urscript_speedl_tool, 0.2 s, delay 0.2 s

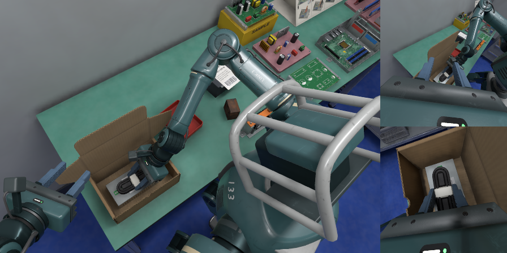R -97 908 269, -52 80 -31, -54 -2 84, 41. L -197 610 193, 29 49 82, 94 0 -33, 46. Base. Camera 970, 8 89 46, 100 -9 0

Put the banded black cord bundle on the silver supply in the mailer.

speedl(in_tool([0.011, -0.002, -0.012, 0.00, -0.02, 0.01]), a=5) # right
rq_move(112) # right
speedl(in_tool([0.000, 0.000, 0.000, 0.00, 0.00, 0.00]), a=5) # left
rq_move(147) # left
set_base([0.000, 0.000, 0.00])
